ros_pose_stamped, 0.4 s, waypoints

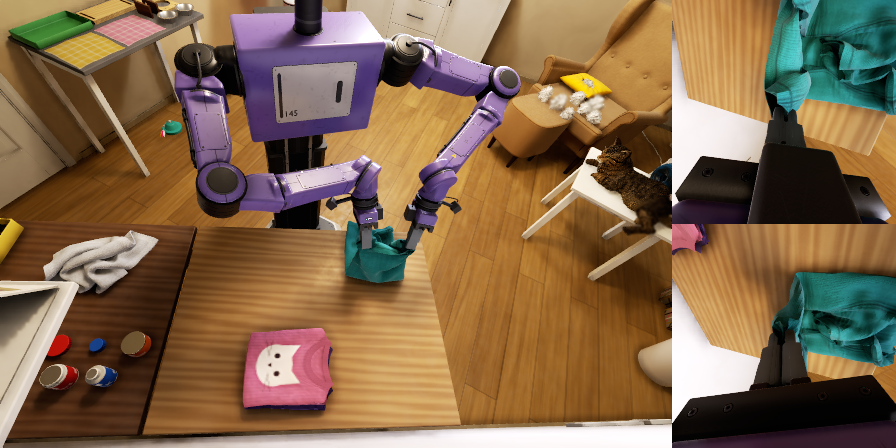R 407 88 155, 44 4 -90, -89 17 -43, 6. L 442 214 157, 36 -23 -91, -85 32 -42, 3. Base. Camera 779 -188 883, -51 24 -82, 29 95 10
right_pose: {position: {x: 0.4071, y: 0.0882, z: 0.1549}, orientation: {x: -0.632, y: 0.741, z: -0.130, w: 0.184}}
right_gripper: {position: 0.0059}
left_pose: {position: {x: 0.4424, y: 0.2143, z: 0.1568}, orientation: {x: -0.546, y: 0.809, z: -0.200, w: 0.086}}
left_gripper: {position: 0.0029}
base: {forward: 0.0000, left: 0.0000, turn_left: 0.000}

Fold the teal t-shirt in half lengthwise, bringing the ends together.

right_pose: {position: {x: 0.4395, y: 0.0782, z: 0.1549}, orientation: {x: -0.622, y: 0.750, z: -0.134, w: 0.183}}
right_gripper: {position: 0.0043}
left_pose: {position: {x: 0.4774, y: 0.2032, z: 0.1569}, orientation: {x: -0.536, y: 0.815, z: -0.203, w: 0.083}}
left_gripper: {position: 0.0007}
base: {forward: -0.0240, left: -0.0003, turn_left: 0.022}
